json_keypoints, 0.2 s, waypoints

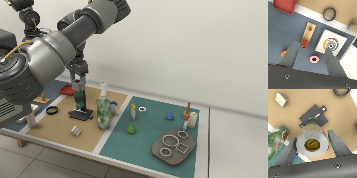R 436 -54 183, 0 0 -100, 13 99 0, 66. L 394 179 251, 0 0 -100, -90 -45 0, 55. Base. Camera -172 -768 710, 72 47 -51, 58 -82 5
{"right": {"points": [435.8, -53.6, 302.9, 430.7, -96.3, 183.0, 441.7, -11.5, 182.8]}, "left": {"points": [393.3, 179.1, 371.1, 360.2, 162.1, 251.1, 426.9, 195.3, 251.2]}, "base": [0.0, 0.0, 0.000]}

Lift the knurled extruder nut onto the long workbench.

{"right": {"points": [435.4, -53.8, 303.5, 430.4, -96.5, 183.6, 441.3, -11.7, 183.4]}, "left": {"points": [393.2, 179.1, 371.4, 360.1, 162.1, 251.4, 426.8, 195.3, 251.4]}}
